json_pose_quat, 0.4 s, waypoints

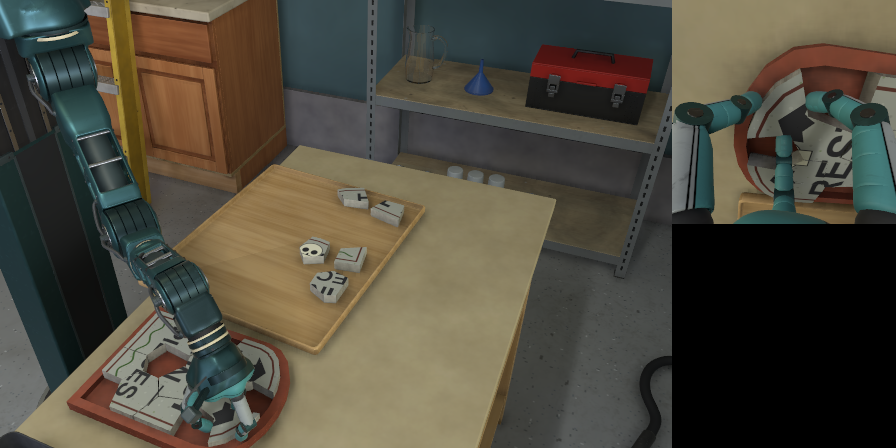R 604 -311 35, 0 -1 -100, -93 36 -1, 48, tips 0 -33 153, 28 16 153, -28 16 152. Base. Camera 1062 -829 899, -36 72 -59, 90 44 -2
{"arm": {"position": [0.604, -0.311, 0.035], "rotation": [0.002, 0.567, -0.823, 0.007], "gripper": 0.048, "thumb": [0.000, -0.033, 0.153], "index": [0.028, 0.016, 0.153], "middle": [-0.028, 0.016, 0.152]}, "base": [0.000, 0.000, 0.000]}

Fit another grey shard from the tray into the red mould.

{"arm": {"position": [0.606, -0.294, 0.072], "rotation": [0.002, 0.596, -0.803, 0.006], "gripper": 0.061, "thumb": [0.000, -0.041, 0.153], "index": [0.035, 0.021, 0.153], "middle": [-0.035, 0.021, 0.152]}}
